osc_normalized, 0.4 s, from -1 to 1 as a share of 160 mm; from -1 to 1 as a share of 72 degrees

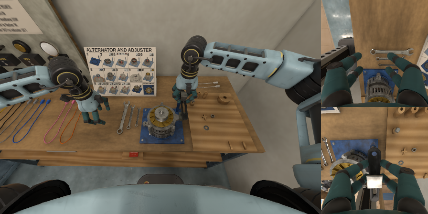R 463 -104 180, 0 -1 -100, -3 -100 1, 21, tips 18 -19 130, 19 19 131, -19 19 130, -19 -19 130. L 379 260 163, 1 0 -100, 100 0 1, 55, tips 19 35 132, 19 -36 131, -19 -35 131, -19 35 131. Base. Head 0 54. Camera 127 2 578, 58 0 -82, 0 -100 0

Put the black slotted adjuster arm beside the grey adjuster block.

[0.002, 0.005, -0.062, -0.001, -0.001, 0.006, 0.89, 0.000, 0.000, 0.000, 0.000, 0.000, 0.000, 0.000, 0.000, 0.000, 0.000, 0.000, 0.000, 0.000, 0.000, 0.000, 0.000, 0.000, 0.000, 0.02, 0.000, 0.000, 0.000, 0.000, 0.000, 0.000, 0.000, 0.000, 0.000, 0.000, 0.000, 0.000, 0.000, 0.000, 0.000, 0.000, 0.000]
